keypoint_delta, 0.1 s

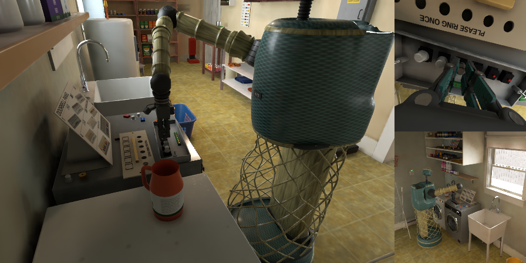R -149 509 932, -1 100 0, -25 -1 97, 16. Base. Camera 573, 0 47 88, 100 -1 0

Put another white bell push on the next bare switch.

R500503500495500516503501485
